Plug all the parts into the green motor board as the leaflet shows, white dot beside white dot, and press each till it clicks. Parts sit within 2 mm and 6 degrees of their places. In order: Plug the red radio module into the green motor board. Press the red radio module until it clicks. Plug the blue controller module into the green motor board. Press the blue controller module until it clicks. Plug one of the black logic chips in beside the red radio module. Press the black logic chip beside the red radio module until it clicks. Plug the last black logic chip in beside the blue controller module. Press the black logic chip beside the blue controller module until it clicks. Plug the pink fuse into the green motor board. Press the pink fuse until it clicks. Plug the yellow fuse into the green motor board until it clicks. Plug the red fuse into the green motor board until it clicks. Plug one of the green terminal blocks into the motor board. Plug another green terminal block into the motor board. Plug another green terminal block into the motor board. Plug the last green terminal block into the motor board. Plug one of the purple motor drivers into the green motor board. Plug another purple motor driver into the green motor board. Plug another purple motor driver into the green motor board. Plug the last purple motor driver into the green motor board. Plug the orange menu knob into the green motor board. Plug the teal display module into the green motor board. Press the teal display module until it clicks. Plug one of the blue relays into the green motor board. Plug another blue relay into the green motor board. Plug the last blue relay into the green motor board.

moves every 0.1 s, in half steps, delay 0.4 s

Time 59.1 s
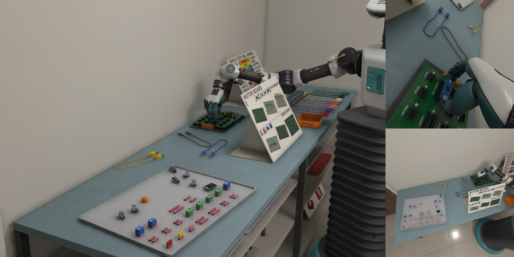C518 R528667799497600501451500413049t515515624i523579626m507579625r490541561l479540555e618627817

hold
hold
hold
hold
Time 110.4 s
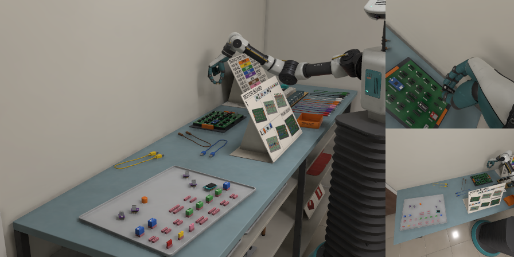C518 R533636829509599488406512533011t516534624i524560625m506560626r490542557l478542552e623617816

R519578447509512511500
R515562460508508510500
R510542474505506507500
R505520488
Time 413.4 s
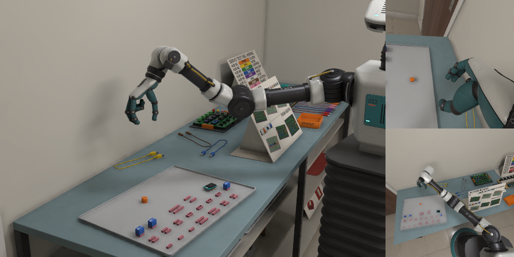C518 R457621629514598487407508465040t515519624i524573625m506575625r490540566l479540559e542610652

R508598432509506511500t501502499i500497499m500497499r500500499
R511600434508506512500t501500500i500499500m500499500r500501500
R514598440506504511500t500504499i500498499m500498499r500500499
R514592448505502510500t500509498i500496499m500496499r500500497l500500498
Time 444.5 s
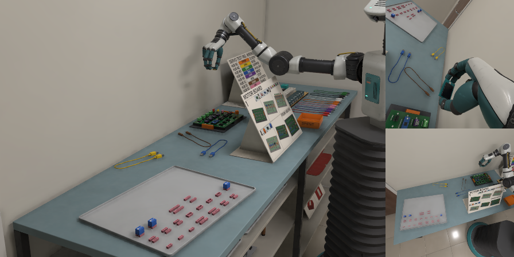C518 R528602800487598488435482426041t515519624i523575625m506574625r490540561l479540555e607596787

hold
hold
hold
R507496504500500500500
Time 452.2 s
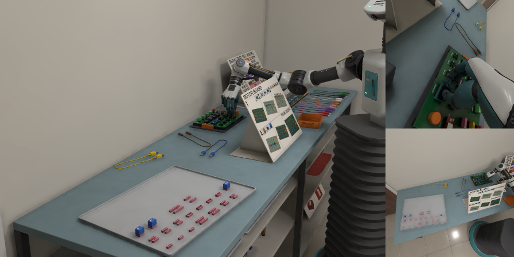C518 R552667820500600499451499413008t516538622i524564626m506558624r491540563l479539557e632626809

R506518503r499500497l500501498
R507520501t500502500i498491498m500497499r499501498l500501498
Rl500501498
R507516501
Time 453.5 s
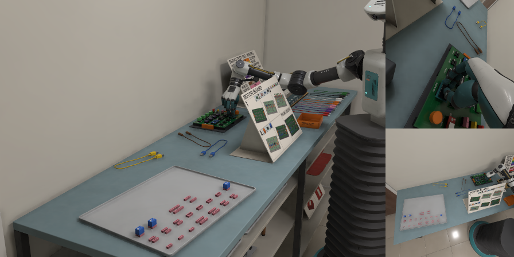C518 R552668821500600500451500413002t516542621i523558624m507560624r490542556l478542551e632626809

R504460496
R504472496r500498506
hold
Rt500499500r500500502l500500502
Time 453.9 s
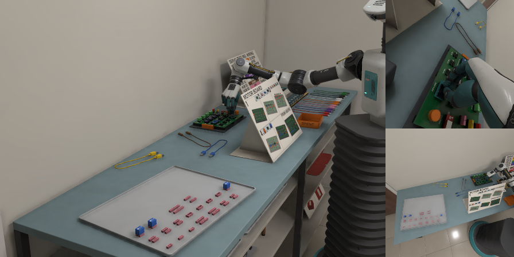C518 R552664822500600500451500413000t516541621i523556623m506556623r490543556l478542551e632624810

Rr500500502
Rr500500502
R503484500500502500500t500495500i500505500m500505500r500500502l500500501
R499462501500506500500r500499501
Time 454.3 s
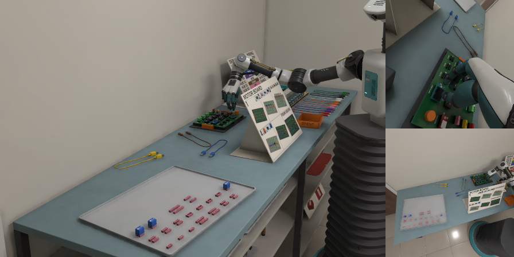C518 R552660821500600500451500413012t515533625i524560626m506560625r490541563l479540558e632623810

R493434510500514500500
R488408516499524501500
R484392523497534500500
R483386525496540499500
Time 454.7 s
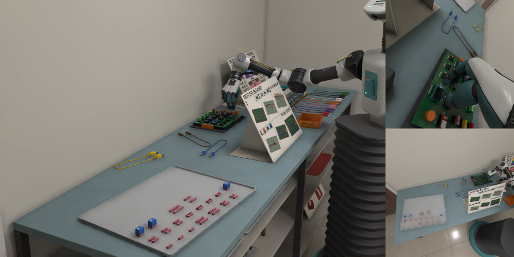C518 R552658821500600500450500413019t515530625i524564626m506564625r490541566l478540559e632623810

R486390525494542497500
R487392523494544497500
R488398522494544497500
R490404518493542496500
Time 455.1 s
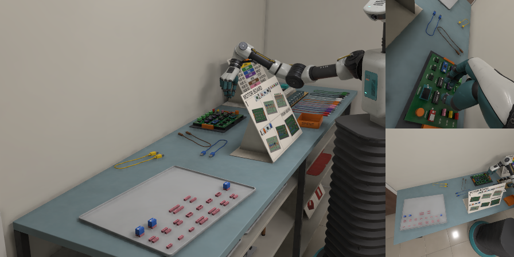C518 R548639826500600498434499425022t515528625i524565626m506565625r490540566l478540559e628616811

R491410510491540495500
R490410502493540493500
R490418493495538490500
R491426486498532487500
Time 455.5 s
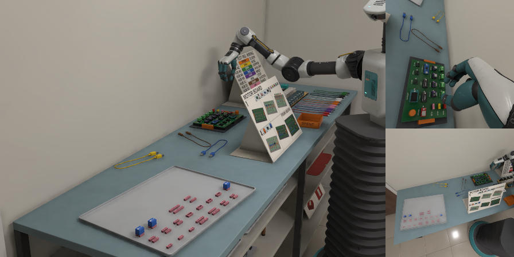C518 R545620830501600493416497446022t515528625i524565626m506565625r490540566l478540559e623607808

R495446482499522489500
R499468486
R503488494501504499500
hold
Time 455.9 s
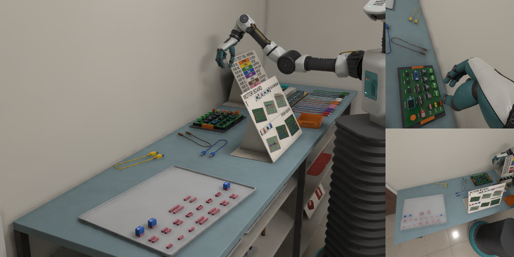C518 R543605830505599488405501469022t515528625i524565626m506565625r490540566l478540559e616596802

hold
hold
hold
R505496494
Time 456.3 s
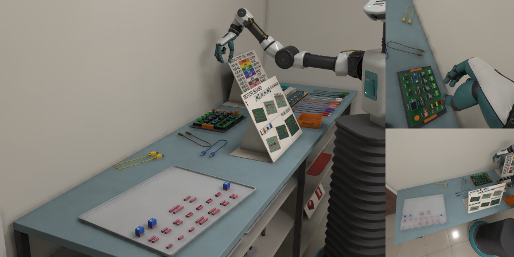C518 R542602829507599487404504474022t515528625i524565626m506565625r490540566l478540559e614593799

R505498494
hold
hold
hold
hold
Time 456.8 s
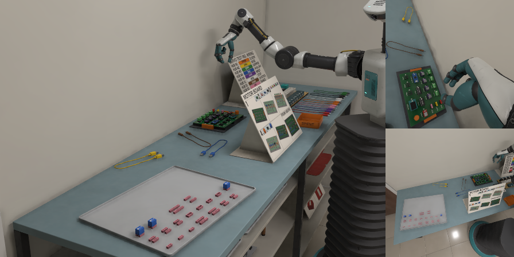C518 R542602829507599488404504474022t515528625i524565626m506565625r490540566l478540559e614593799

B502501501
B506504504
B511508507
B516512511
B521516514
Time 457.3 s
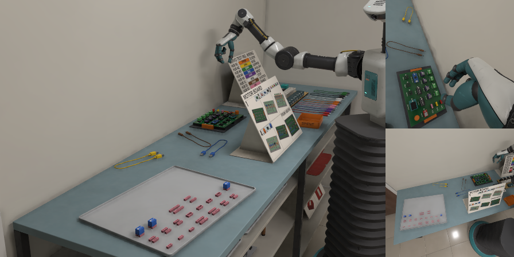C518 R542602828507599488404503474022t515528625i524565626m506565625r490540566l478540559e613594799

B525519517
B530522520
B533524522
B537527525
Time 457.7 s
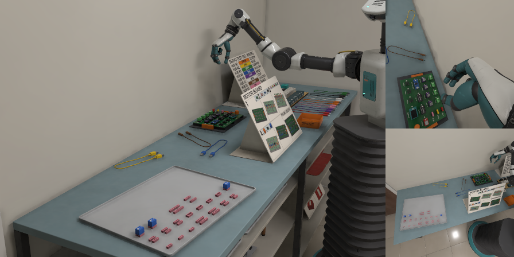C518 R534602818507599488404503471022t515528625i524565626m506565625r490540566l478540559e606594790

B540530527
B544533529
B546535531
B548536533
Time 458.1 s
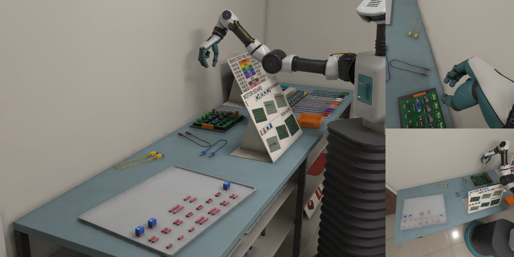C518 R516602795508599488406504465022t515528625i524565626m506565625r490540566l478540559e590594772

B549537534
B551539534
B552540535
B553540536
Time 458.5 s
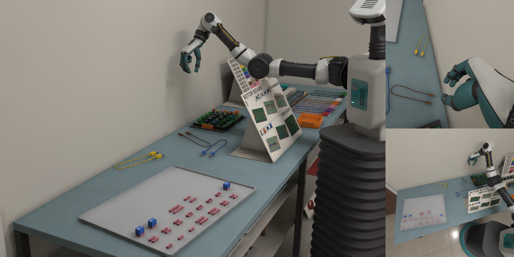C518 R491602755509599489410504456022t515528625i524565626m506565625r490540566l478540559e570594744

B552539535
B551539535
B550538534
B549537533
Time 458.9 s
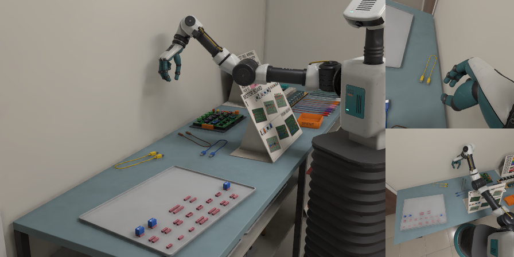C518 R473602718510599490415504448022t515528625i524565626m506565625r490540566l478540559e550594710

R507496498 B547535531
B544533530
B542531528
B538529526
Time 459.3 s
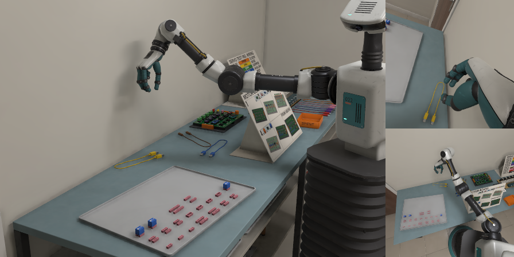C518 R455602670511599491421504439022t515528625i524565626m506565625r490540566l478540559e533594675

B535526524
B531523521
B527519518
B522516515
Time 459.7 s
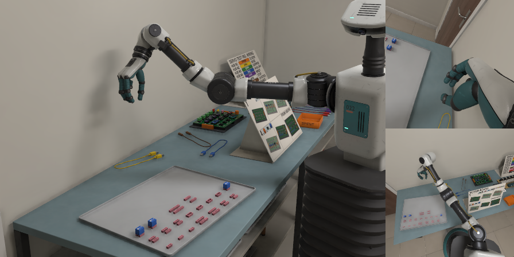C518 R445602635512599492426504433022t515528625i524565626m506565625r490540566l478540559e523594645

B518513512
B513510509
B508506505
hold
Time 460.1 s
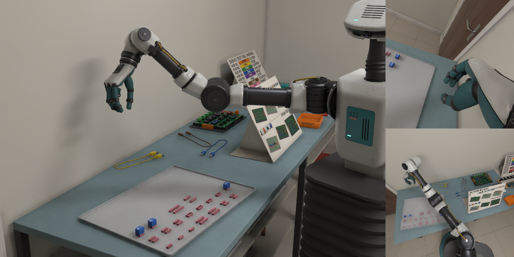C518 R440602612512599493430504429022t515528625i524565626m506565625r490540566l478540559e517594624

hold
hold
hold
hold
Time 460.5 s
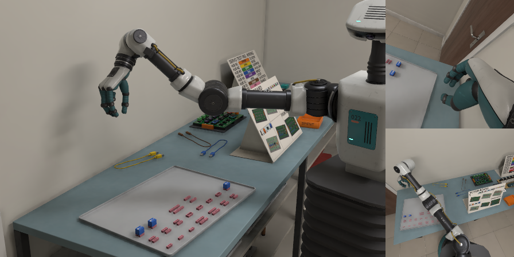C518 R439602605512599493431504428022t515528625i524565626m506565625r490540566l478540559e515594617

R502506483504508498500
R498514469508518497500
R496528453513528495500
R494534444514532494500
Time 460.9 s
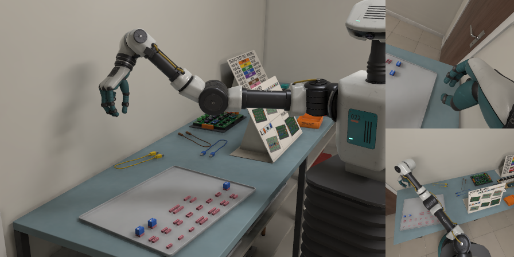C518 R439602606512599493430504428022t515528625i524565626m506565625r490540566l478540559e515594617

R497540438515536495500
R500542435515538495500
R502546435514538496500
R505550435511540497500
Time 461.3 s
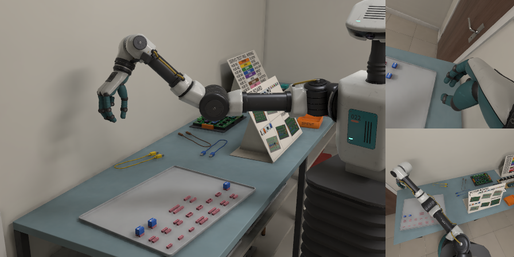C518 R438608597516599498419512443022t515528625i524565626m506565625r490540566l478540559e515599611

R510552436510540498500
R512554436510540501500
R517556437509540502500
R520558440507540504500
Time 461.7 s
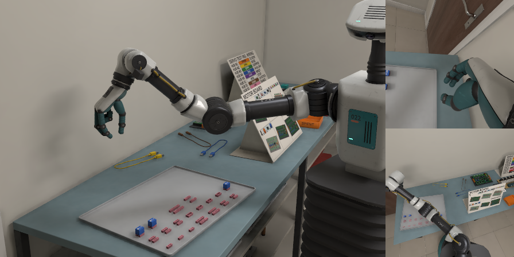C518 R437616587518598502409517463022t515528625i524565626m506565625r490540566l478540559e517607601

R524560441506540505500
R525560442506540505500
R530560443503540506500
R533562446505540507500
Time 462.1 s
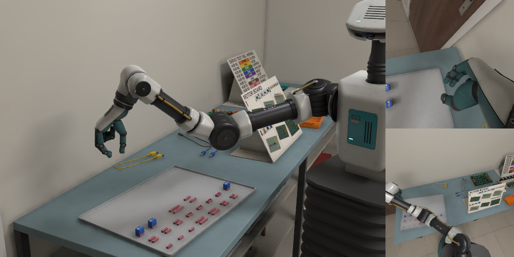C518 R440629573517598502402518493022t515528625i524565626m506565625r490540566l478540559e521617592

R536562449503540508500
R539564449502540510500
R543564453502538513500
R545564457503538511500
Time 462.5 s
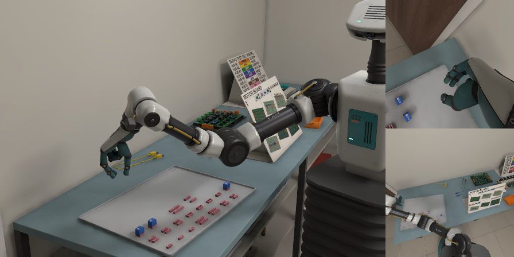C518 R445641563514599501403513520022t515528625i524565626m506565625r490540566l478540559e527627583

R546564461503536511500
R544562464502532513500
R535554473502524510500
R526544480502516507500
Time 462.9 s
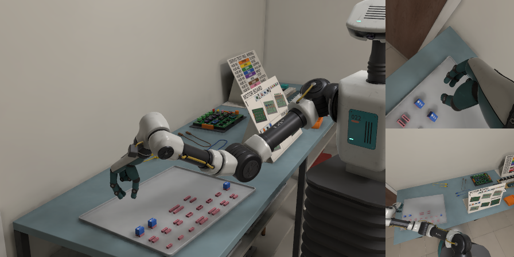C518 R451652555507600500409507541022t515528625i524565626m506565625r490540566l478540559e536636576

R515524492500510503500
hold
hold
R503496500
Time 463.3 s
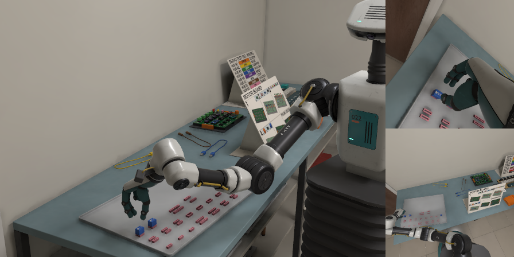C518 R458665548500600500418500557022t515528625i524565626m506565625r490540566l478540559e544643572

hold
hold
hold
R500496500
hold
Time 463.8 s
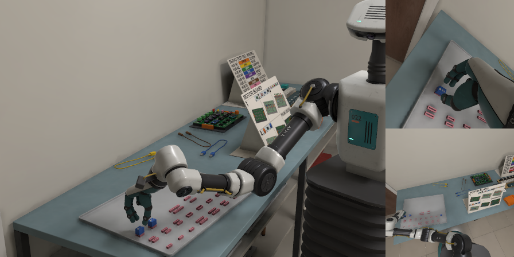C518 R458665548500600500419500558022t515528625i524565626m506565625r490540566l478540559e545643572

hold
R501496501
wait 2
R503512503501502501500
R504526504501506501500
R504532504
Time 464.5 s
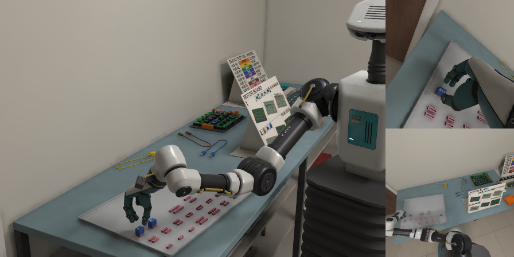C518 R458665549500600500419500558022t515528625i524565626m506565625r490540566l478540559e544643572

R503524500499504501500
R503516500
R503512500
hold
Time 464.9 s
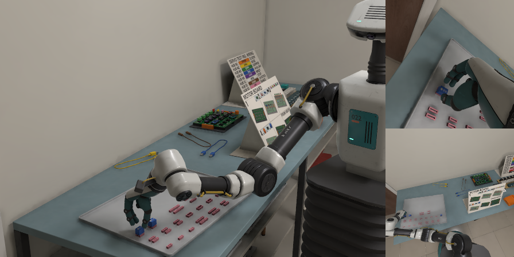C518 R458670549500600501420500560022t515528625i524565626m506565625r490540566l478540559e545644572

R503500500
hold
hold
Rt500507500i500494500m500495500
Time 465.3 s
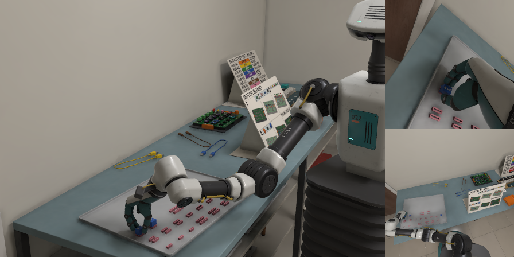C518 R458673549500600500420500561022t515528625i524565626m506565625r490540566l478540559e546645573

hold
Rt500507500i500494500m500495500
Rt500502499i500498499m500499499
Rt500506498i499496499m500497499
Rt501511497i499495498m500496498r500500497l501500498
R503494500t501512496m499495498
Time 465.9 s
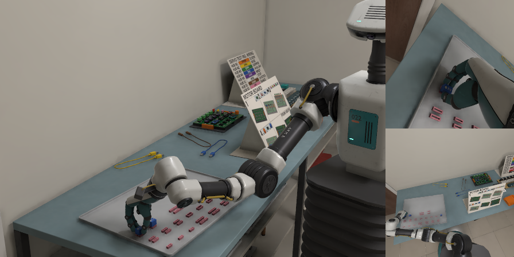C518 R458673549500600500420500561013t515533625i524561626m506561626r490540566l478540559e546645573

R503490500i499494498r500500497l501500497
R503482500t501511497r500500497
R503476500m500495498r500500497l500500498
R501464501r500500497l500500498
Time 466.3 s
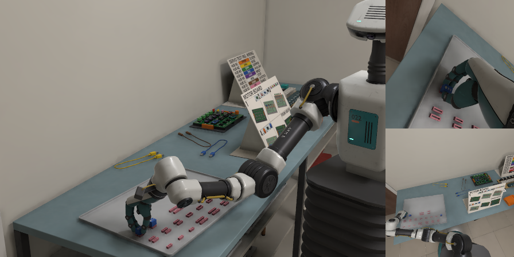C518 R458673549500600500420500561012t515534625i524560626m507561625r490540564l479540558e546645573

R499448504
R492428515499498499500r500501497l500501498
R481412526497494497500
R468404544496492496500l500501498
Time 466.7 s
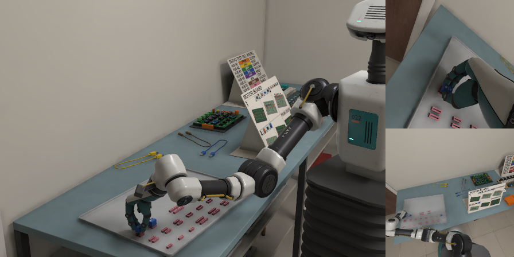C518 R458670549500600500420500561012t515534625i524560626m506561625r490540561l479540556e545644572

R460404556494488495500
R454410566493486493500r499501499l500501498
R450412573491484495500
R450414579491484495500
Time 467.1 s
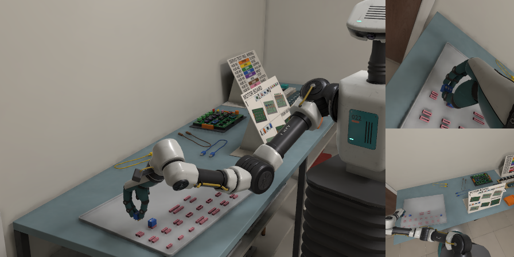C518 R455657552501600499419501559012t515534625i524560626m506561625r490540558l479541553e539639574

R454418580490484496500r500501499
R459418584490484496500
R462420587489484498500
R466422591487484496500
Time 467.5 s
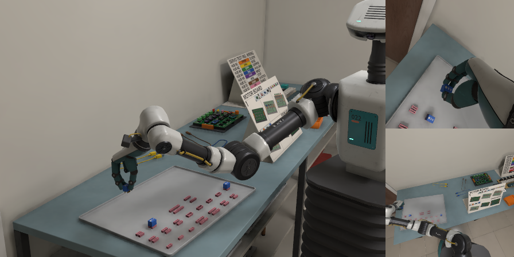C518 R446640565505600494414507551012t515534625i524560626m506561625r490541557l478542551e529629582

R471422595484484497500
R478424596483486498500
R486424598482486499500
R492426598479486500500
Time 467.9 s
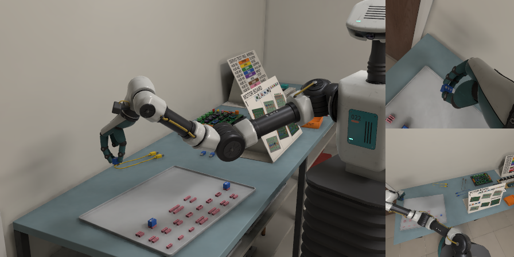C518 R436624583509599487409514539012t515534625i524560626m506561625r490542556l478542551e520617593

R498428601476486500500
R503436595476486500500
R510446582477488501500
R510462558485492502500
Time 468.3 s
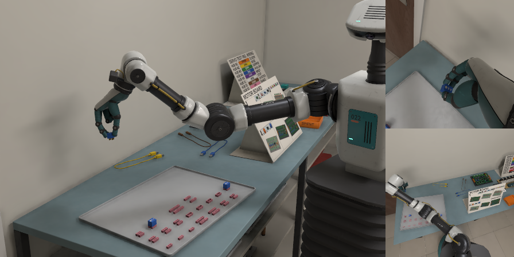C518 R433611601513596476406520528012t515534625i524560626m506561625r490542556l478542551e516605606

R509478529
R506492508497498500500
R504496498
R504496498500500500500
